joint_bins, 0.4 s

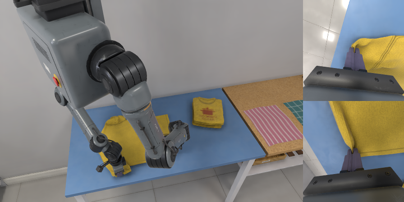R joints 4 19 -35 70 -35 -58 95, 333 -181 825, 0 0 -100, 48 88 -1, 4. L joints -12 0 -82 66 26 -62 42, 10 -85 825, 0 0 -100, 29 96 -1, 4. Torso joints 708. Base. Camera -195 -670 1895, 45 58 -68, 77 -64 -4

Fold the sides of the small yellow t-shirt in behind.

118 133 134 137 130 129 134 0 128 132 123 130 128 128 124 5 128 131 124 139
